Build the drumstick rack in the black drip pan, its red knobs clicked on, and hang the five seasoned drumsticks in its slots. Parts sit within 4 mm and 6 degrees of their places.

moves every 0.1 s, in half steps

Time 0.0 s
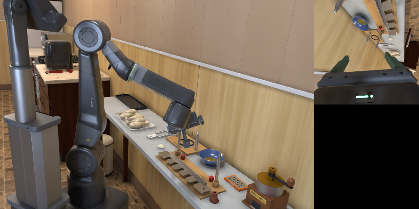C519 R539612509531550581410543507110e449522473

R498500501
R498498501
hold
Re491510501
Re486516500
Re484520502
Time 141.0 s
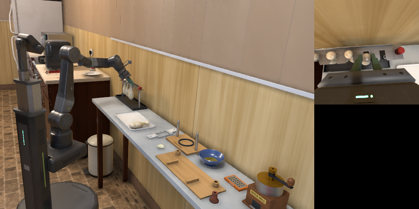C519 R462634765555580525547495412027e366569686

R524508512
R510504507
hold
hold
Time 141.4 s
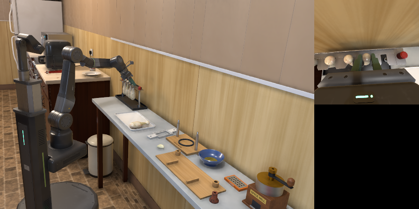C519 R464635767555580525547495412027e369570689

hold
R499498498
hold
R499498498500500500511
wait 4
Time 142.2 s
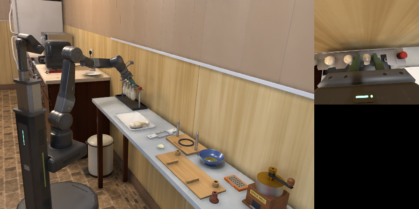C519 R465635767555580525547495412038e369570689

hold
hold
hold
R482484489
R464472474
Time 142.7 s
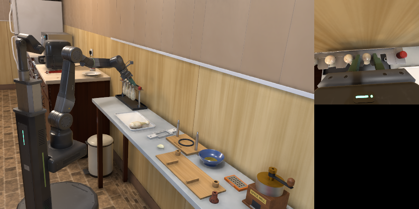C519 R463634766555580525547495412038e367570687

R465472449
R478484427
R501504410501502502500
R519518401
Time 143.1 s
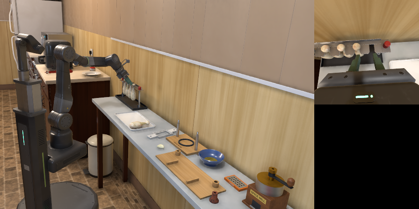C519 R459631751555580525547495412038e360567676

R530526399500500503500
R530526399500500503500
R528526400
R528526400500502503500
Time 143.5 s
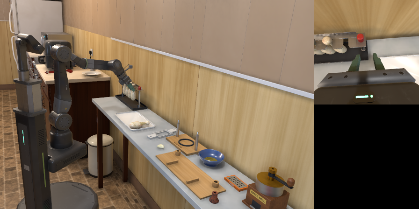C519 R466637729554580526547497412038e357566669

R528526400
R530526399
R528526400
R528524400501502502500
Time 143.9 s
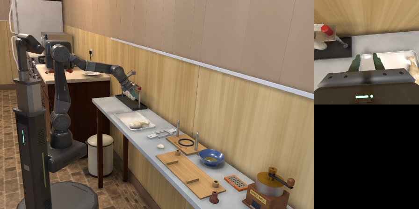C519 R472643706553581525547497412038e357566668

R528526400
R528526400500500503500
R528526400
R528526400498502501500
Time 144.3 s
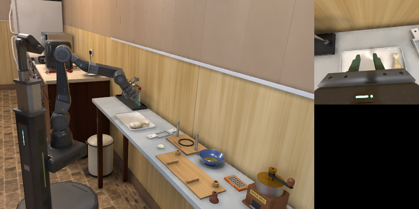C519 R479649684551582526547499412038e362567667

R529526401500502503500
R529526401
R530528406
R528530417498502501500
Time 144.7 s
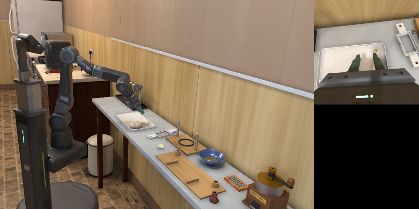C519 R486655662550582526546500411038e373568664

R525532449
R520530480
R510516497
R502504499500500500500
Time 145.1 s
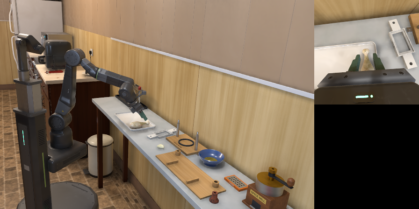C519 R490661655550583526546500411038e381570662

hold
hold
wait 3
R498498504
hold
